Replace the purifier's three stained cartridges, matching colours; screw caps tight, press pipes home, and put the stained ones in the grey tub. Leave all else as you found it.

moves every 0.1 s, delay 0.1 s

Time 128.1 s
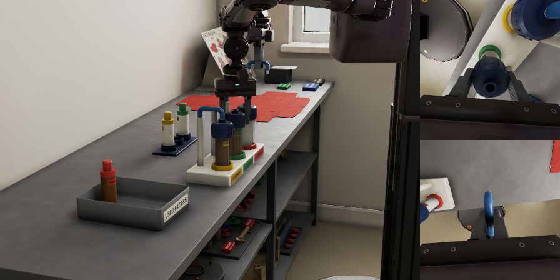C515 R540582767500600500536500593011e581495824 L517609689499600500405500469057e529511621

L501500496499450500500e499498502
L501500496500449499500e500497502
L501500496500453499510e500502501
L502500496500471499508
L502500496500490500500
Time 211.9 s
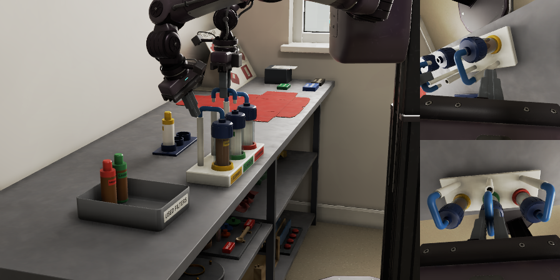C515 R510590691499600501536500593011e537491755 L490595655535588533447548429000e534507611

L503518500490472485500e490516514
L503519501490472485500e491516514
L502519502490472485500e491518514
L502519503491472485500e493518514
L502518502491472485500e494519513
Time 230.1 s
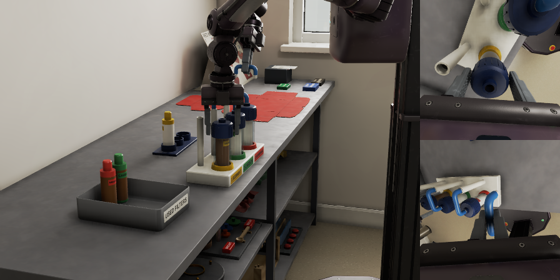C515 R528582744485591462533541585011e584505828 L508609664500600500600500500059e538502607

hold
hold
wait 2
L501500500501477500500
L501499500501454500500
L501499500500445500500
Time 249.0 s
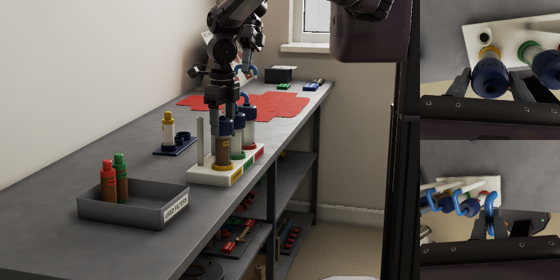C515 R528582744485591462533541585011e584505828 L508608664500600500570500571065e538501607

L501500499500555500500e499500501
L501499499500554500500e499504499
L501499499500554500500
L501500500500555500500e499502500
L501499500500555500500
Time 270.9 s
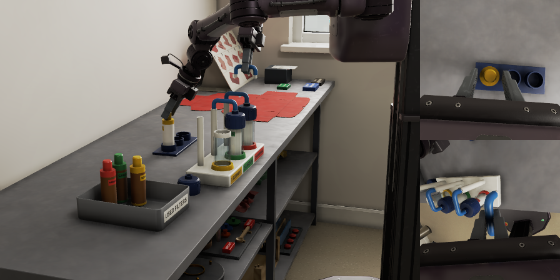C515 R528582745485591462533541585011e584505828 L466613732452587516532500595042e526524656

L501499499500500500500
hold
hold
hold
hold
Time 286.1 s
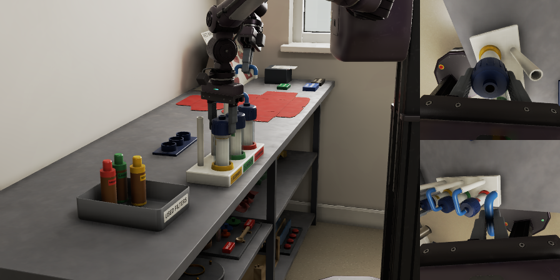C515 R528582744485591462533541585011e584504828 L508607664500600500438500579055e538501607

L499503500501550501500e499500503
L499503500501551501500
L499503500501551500500e499505500
L499503500501551500500
L499503501501550501500
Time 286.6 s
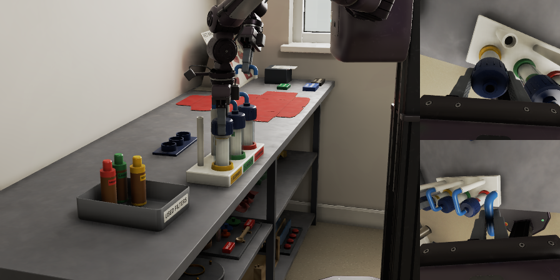C515 R528582744485591462533541585011e584504828 L508607664500600500529500596055e538501608

L499503501501550501500e499504500
L499503501501551500500
L500503501501551500500e499503500
L500503501501551500500e499504500
L500503501501551500500
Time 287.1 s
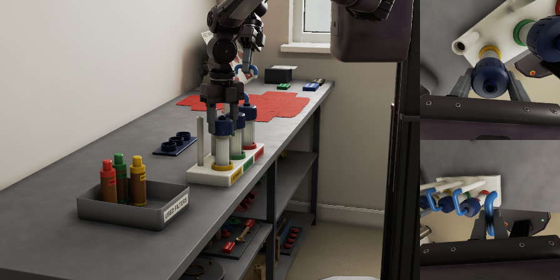C515 R528582744485591462533541585011e584504828 L508608664500600500595500532055e538501607

L500503501501551500500e499503500
L500503502501551500500
L500503502501551500500
L501503501501547500510
L501503501501530500500
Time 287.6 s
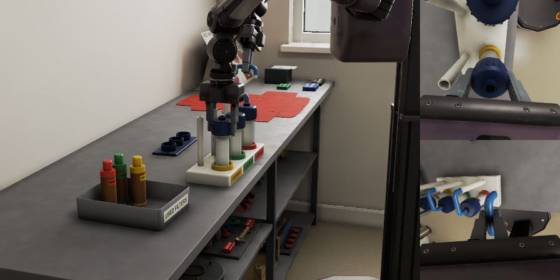C515 R528582744485591462533541585011e584504828 L507608664500600500581500442055e538498609

hold
hold
L501499500500496500500
L502498500500477500500
L502499500500457500500
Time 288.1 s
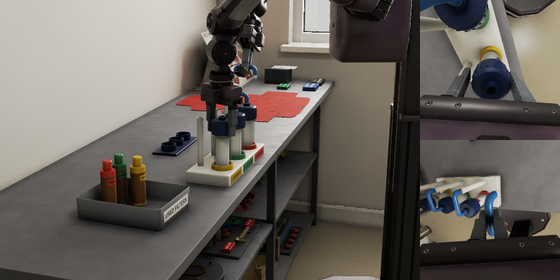C515 R528582744485591462533541585011e584504828 L507609664500600500575500434065e537499608

L501500499500447500500
L500500499500445500500
L500499499500445500500
L501499499500445500500e500508497
L502500500500446500500
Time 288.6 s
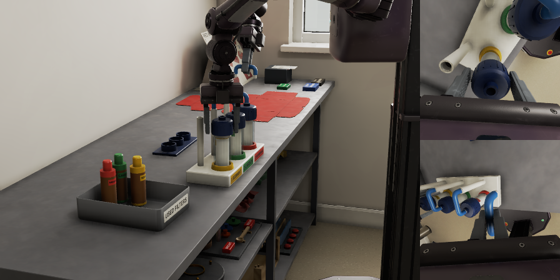C515 R528582744485591462533541585011e584504828 L507608664500600500596500528065e538506605

L501499500500446500500
L501500499500445500500
L501500499500445500500e500509497
L501500500500445500500
L501499500500445500500
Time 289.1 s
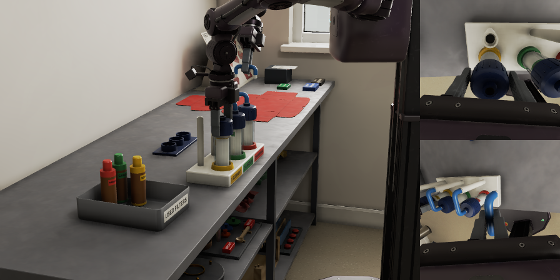C515 R528582744485591462533541585011e584504828 L507608664500600500525500597065e538511603

L501499500500445500500e500507499
L501500500500445500500e499500501
L501500500500446500500e499497501
L501499500500446500500
L501499499500445500500e499501502
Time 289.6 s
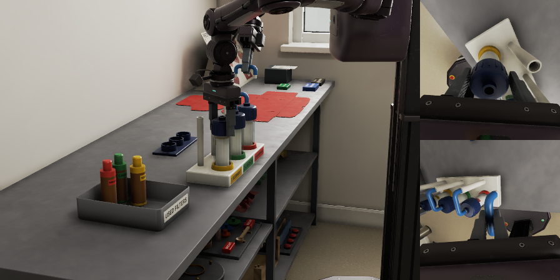C515 R528582744485591462533541585011e584504828 L507609664500600501428500570065e538513603

L501499499500445500500e499497502
L501500500500445500500
L501500500500445499500e498500503
L501500499500445499500e498498503
L501499500500445500500
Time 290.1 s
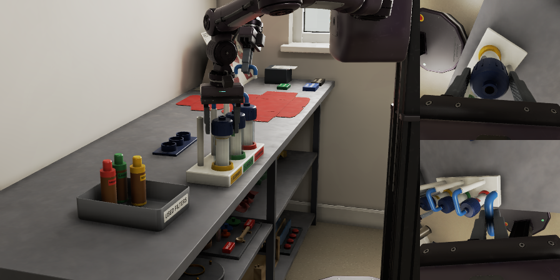C515 R528582744485591462533541585011e584504828 L507609664500600500404500472065e538512603

L501499500500445500500e499500501
L501500499500445500500e499496502
L501499499500446500500
L502499500500449500500
L501499500500468500500
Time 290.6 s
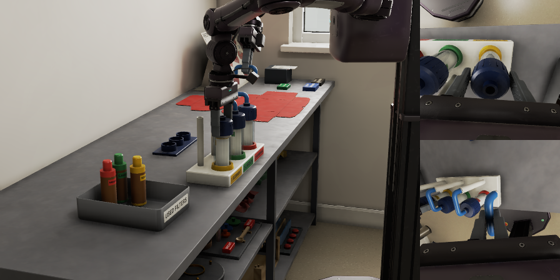C515 R528582744485591462533541585011e584504828 L507608664500600500475500403065e538514602

L501500499
hold
L501500500500500500483
hold
hold
L501499499
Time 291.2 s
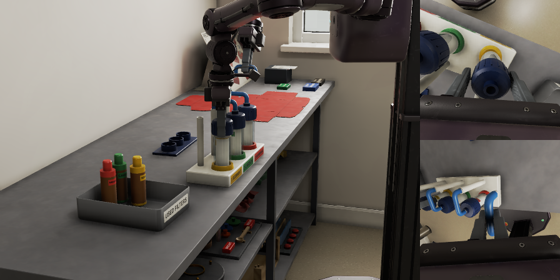C515 R528582744485591462533541585011e584504828 L507609664500600500493500400065e538515602

hold
hold
L501499500501504500500e500496500
L501499500501523500500e499493502
L501499500501544500500
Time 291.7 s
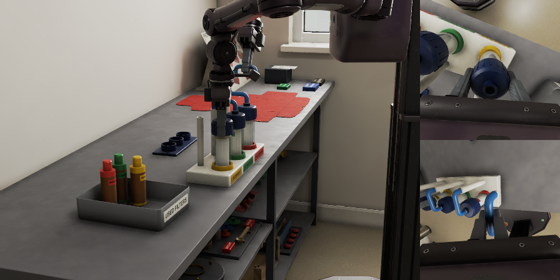C515 R528582744485591462533541585011e584504828 L507609664500600500486500401057e538513603

L501499500501553500500
L501499500501555500500e499492503
L501499500501555500500
L501499500501555500500
L501499500501555500500e499490504
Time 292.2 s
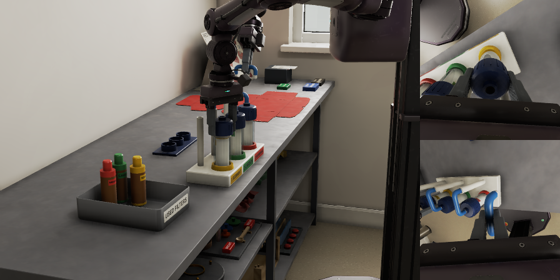C515 R528582744485591462533541585011e584504828 L508609664500600500409500459057e538509604

L501499500501555500500
L500499500500555500500
L500499500500554500500e498490506
L500499500500554500500
L500499500500555500500e498489508
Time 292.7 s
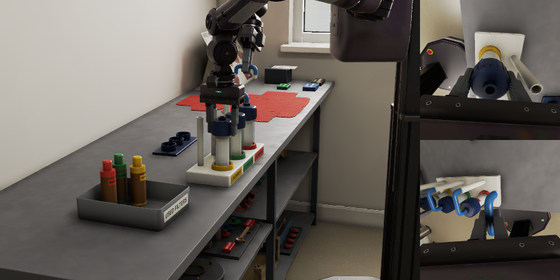C515 R528582744485591462533541585011e584504828 L508609664500600500419500558057e537503606

L500499500500555500500e499494504
L500499500500555500500
L500499500500555500500e499499502
L499499500500555500500e499503500
L499499500500554500500
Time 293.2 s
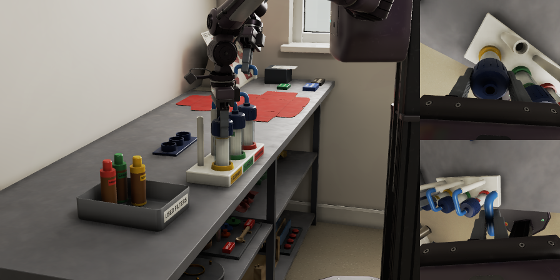C515 R528582744485591462533541585011e584504828 L508609664500600500510500599057e537502607

L499499501500554500500e498502502
L499499501501555501500
L499499501501555501500e500500500
L500499501501555500500e499502501
L500499501501555500500
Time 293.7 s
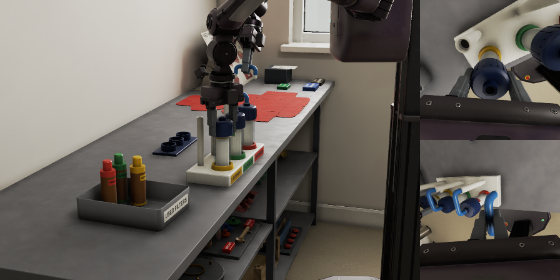C515 R528582744485591462533541585011e584504828 L508609664500600500591500541057e537501607

L500499501501555500500e499501501
L500499501501555500500
L500499501501555500500
L500499501501551500510
L501499501501531500508
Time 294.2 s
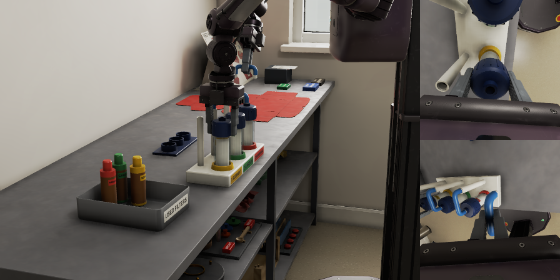C515 R528582744485591462533541585011e584504828 L507609664500600500582500442057e537499609

L501499501500511500500
L501500500500502500500
hold
hold
hold
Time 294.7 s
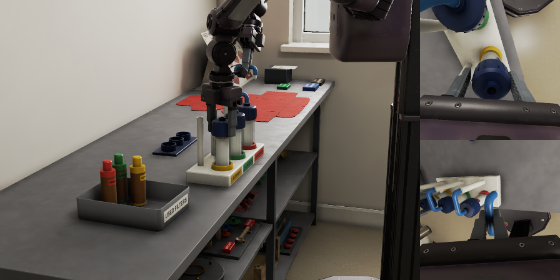C515 R528582744485591462533541585011e584504828 L507609664500600500569500428065e537498609

hold
hold
L501499500500476500500
L501499499500453500500
L501499499500446500500
L501500499500446500500
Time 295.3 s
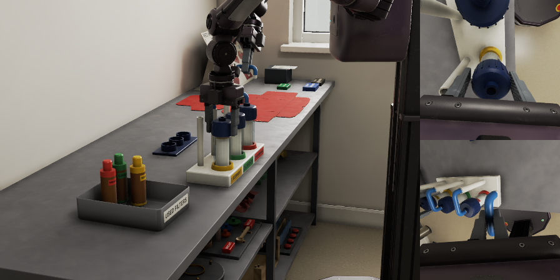C515 R528582744485591462533541585011e584504828 L507609664500600500594500466065e537502607

L501500499500445500500
L501499500500445500500e500509497
L501499500500445500500
L501499500500446500500
L501500499500446500500
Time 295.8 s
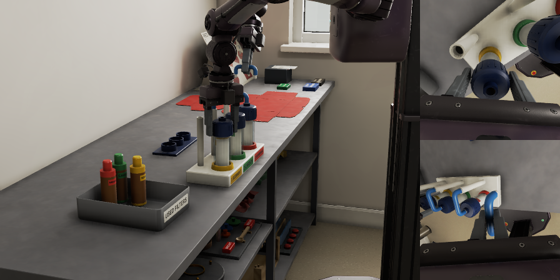C515 R528582744485591462533541585011e584504828 L507609664500600500577500564065e538508604

L501500499500445500500e499508500
L501499500500445500500
L501499500500445500500
L501500500500445500500
L501500499500445500500e500507499
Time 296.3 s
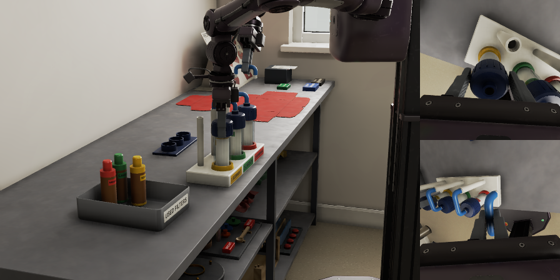C515 R528582744485591462533541585011e584504828 L507609664500600500483500598065e538513603

L501499500500445500500e498497504
L501499500500446500500
L502499500500446500500e499503501
L501500499500445499500
L501500499500445499500e499502501
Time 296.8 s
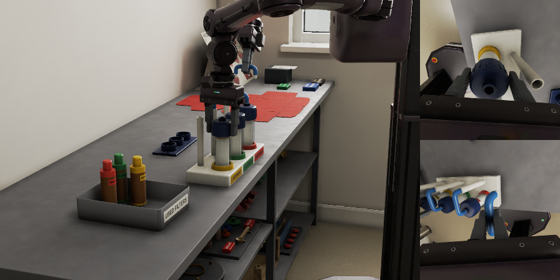C515 R528582744485591462533541585011e584504828 L508609664500600500406500535065e538514602

L501500499500445500500e499497502
L501499500500445500500
L501498500500445500500e499505502
L501499499500445500500e499499502
L501500500500445500500
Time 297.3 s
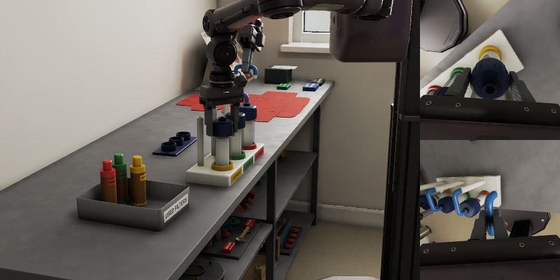C515 R528582744485591462533541585011e584505828 L507609664500600500423500436065e539514602

L501500500500445500500e499504501
L501500499500449500500
L501499499500469500500
L501499499500489500500
hold
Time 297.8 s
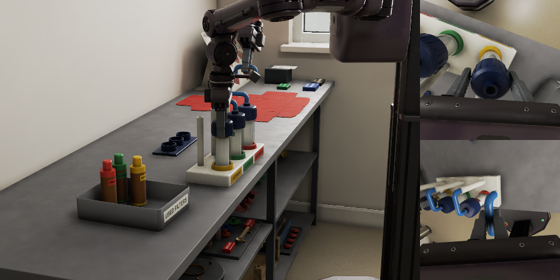C515 R528582744485591462533541585011e584504828 L507609664500600500493500400065e539516602

L501500500500500500484
hold
hold
hold
hold
hold
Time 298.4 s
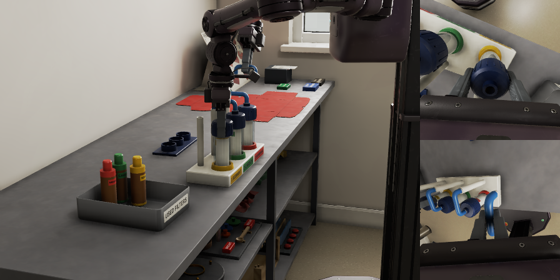C515 R528582744485591462533541585011e584504828 L507609664500600500494500400057e538516602

L502499500501504500500
L502499500501524500500
L502499500501544500490e499493502
L501499500501553500500
L501499500501555500500
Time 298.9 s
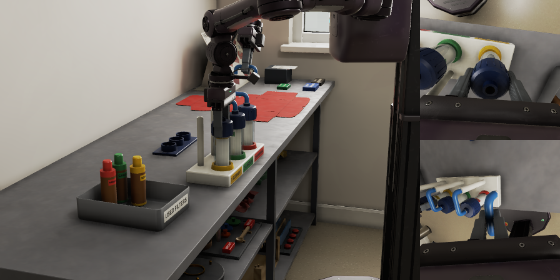C515 R528582744485591462533541585011e584504828 L507609664500600500451500413057e538514603

L501499500501555500500e498492505
L501499500500555500500
L501499500500555500500
L501499499500555500500e498492505
L501499499500555500500
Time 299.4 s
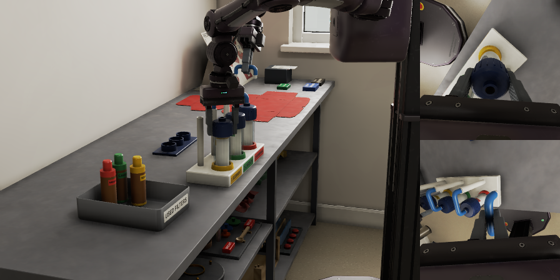C515 R528582744485591462533541585011e584504828 L508609664500600500400500500057e538510604

L500499499500555500500e498488506
L500499499500554500500
L500499499500555500500
L500499500500555500500
L499499500500555500500e498489507
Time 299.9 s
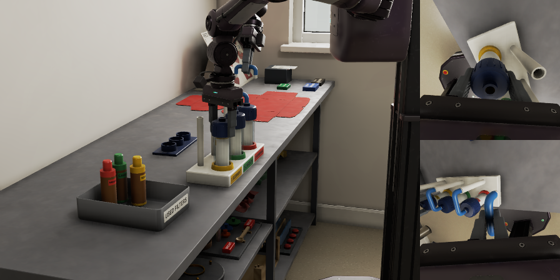C515 R528582744485591462533541585011e584504828 L508610664500600500450500586057e537505606

L499499500500555500500
L499499500500555501500e499496503
L499499500500555501500
L499499501500555501500e499501501
L499499501501555501500
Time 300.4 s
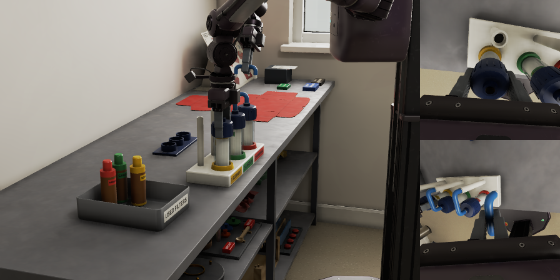C515 R528582744485591462533541585011e584504828 L508610664500600500550500587057e537502608

L499499501501555501500e499498503
L499499501501555501500e499503501
L500499501501554500500
L500499502501555500500e499503500
L500499502501555500500
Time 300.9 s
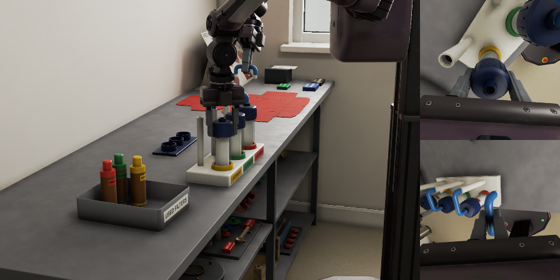C515 R528582744485591462533541585011e584504828 L508610664500600500600500501057e537501608

L500499502501555500500
L501499502501551500510
L501499502501532500508
L501499501501511500500
L501499501
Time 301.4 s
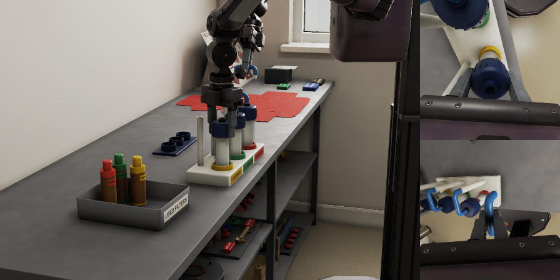C515 R528582744485591462533541585011e584504828 L507610664500600500570500428065e537499609

hold
hold
hold
hold
hold
L501499500500478500500
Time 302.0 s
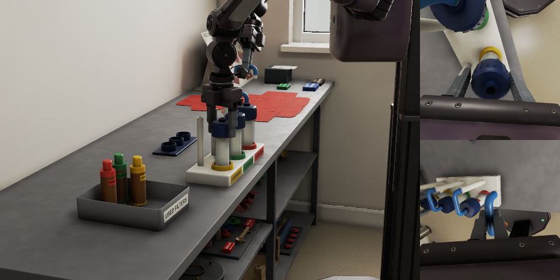C515 R528582744485591462533541585011e584504828 L507610664500600501570500428065e537499609

L501499500500455500500
L501500499500447500500
L501500499500447500500
L501499499500447500500
L501499500500447500500e499509499
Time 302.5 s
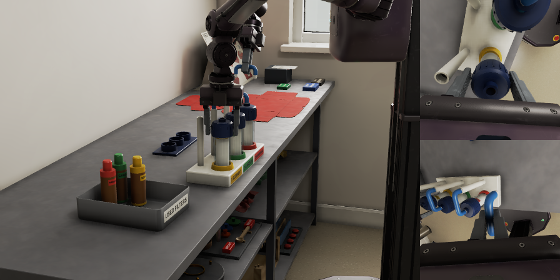C515 R528582744485591462533541585011e584504828 L507610664500600501600500504065e538505606

L501500500500447500500
L501500500500447500500
L501499499500447500500
L501499499500447500500e500508498
L501500500500447500500
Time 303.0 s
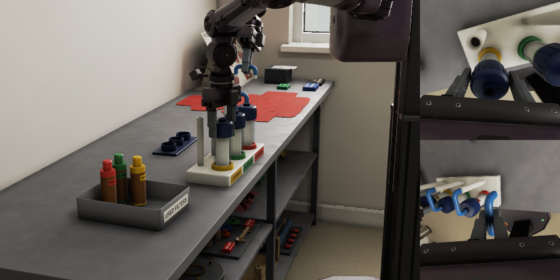C515 R528582744485591462533541585011e584504828 L507610664500600500549500587065e538510604

L501500500500446500500
L501499499500446500500e500507499
L501499499500447500500
L502500500500447500500
L501500500500447500500
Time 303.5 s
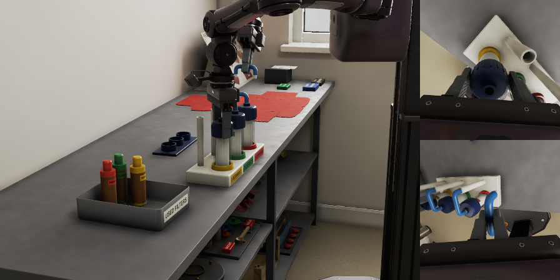C515 R528582744485591462533541585011e584504828 L507610664500600500452500587065e538515602

L501499499500447500500e499499502
L501499500500447500500e498495503
L501499500500447500500
L501500500500447500500e499502501
L501500499501447500500e499497503
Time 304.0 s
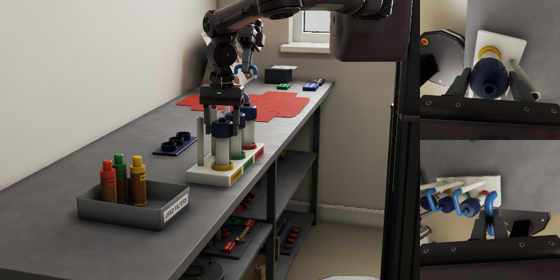C515 R528582744485591462533541585011e584504828 L508610664500600500400500505065e538516602

L501499500501447500500
L501499499500447499500e499501501
L501500499500447499500e498496503
L500499500500447500500
L502499500500451500500
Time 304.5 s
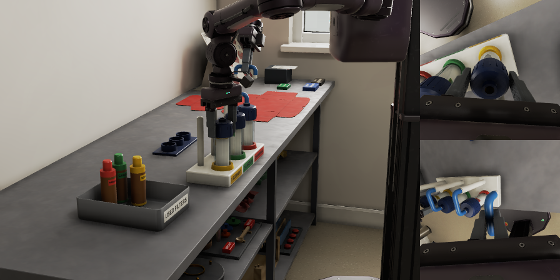C515 R528582744485591462533541585011e584504828 L507610664500600500443500418065e538515602

L502499499500469500500
L501499500500489500500
hold
L501500500500500500484
hold
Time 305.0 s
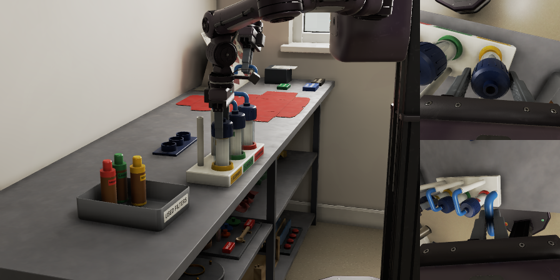C515 R528582744485591462533541585011e584504828 L507610664500600500478500402065e539517602

hold
L501499499
hold
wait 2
L501499500500501500492
hold
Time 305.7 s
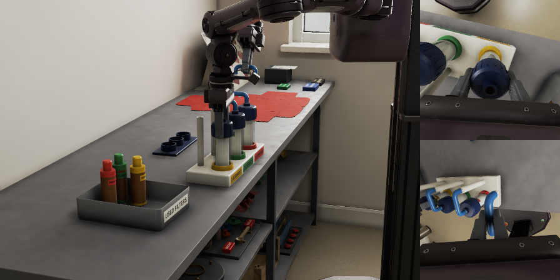C515 R528582744485591462533541585011e584504828 L507610664500600500477500403056e539517602

hold
L501499500500521500500e498495503
L501499500500542500500
L501499500500550500500
L501499500500551500500e498491503
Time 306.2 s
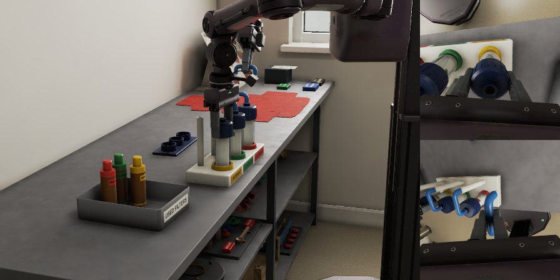C515 R528582744485591462533541585011e584504828 L507610664500600500433500426056e538515603

L501499500500550500500
L501499500500550500500
L501499500501551500500e499491503
L501499500501551500500
L500499500500550500500
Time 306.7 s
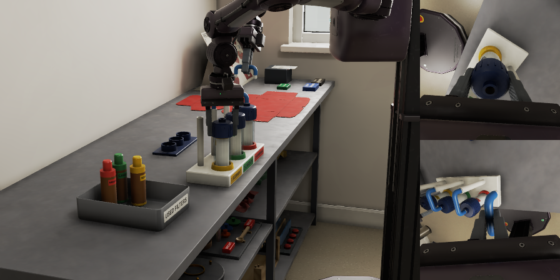C515 R528582744485591462533541585011e584504828 L508610664500600500401500513056e538510604

L500499500500550500500e498491505
L500499500500550500500
L500499500500551500500
L500499500501551500500e499490505
L500499500501550500500
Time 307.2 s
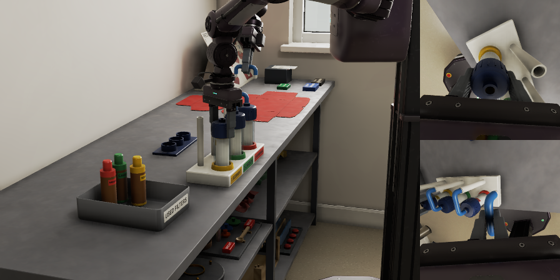C515 R528582744485591462533541585011e584504828 L508610664500600500455500589056e537505606

L499499500500550501500
L499499500501551501500
L499499500501551500500e499499502
L499499501501549500500
L499499501501540500500e500503498
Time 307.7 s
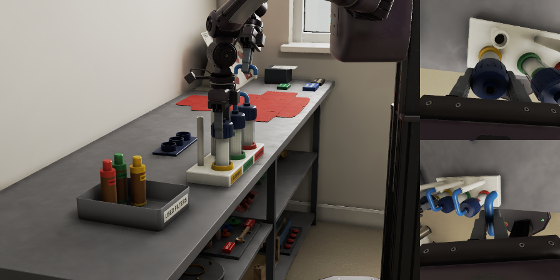C515 R528582744485591462533541585011e584504828 L508610664500600500546500589056e537502608

L499499501501531500500
L500499501501525500500
L500499501501520500500
L500499501501516500500
L500499501501513500500
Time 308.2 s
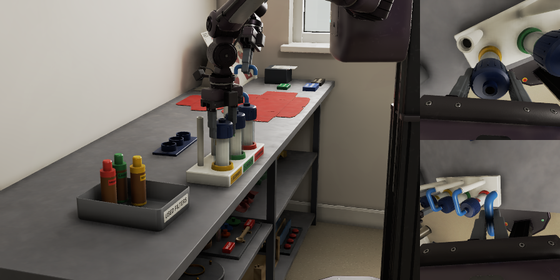C515 R528582744485591462533541585011e584504828 L508610664500600500580500560056e537502608

L500499501501511500500
L500499501501511500500
hold
hold
L501499500500506500510
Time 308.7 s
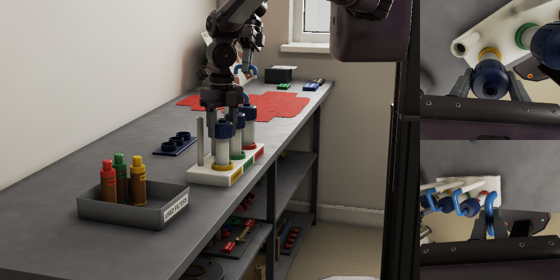C515 R528582744485591462533541585011e584504828 L508610664500600500584500554057e537501608

L501499500500505500508
hold
hold
L501498499
L501493499
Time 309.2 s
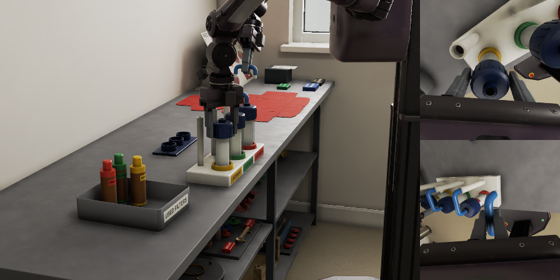C515 R528582744485591462533541585011e584504828 L507610664500600500586500551065e537501608

R501499499 L501486499
R499499494 L501478499
R497499487 L501471499
R493499476 L499465496
R489499466 L495464491
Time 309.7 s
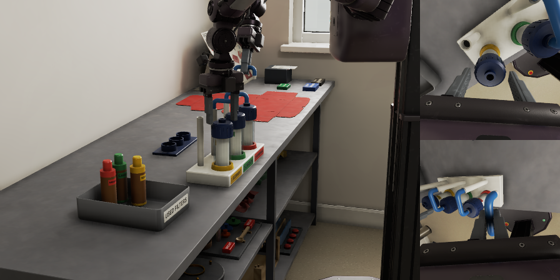C515 R526582739486591462533541585011e577501825 L507597664500600500586500550065e541495606

R487499458 L487471477
R486498453 L479480465
R485498451 L476487458
R485498452e462491460 L475490456
R485498453e466493459 L474492457
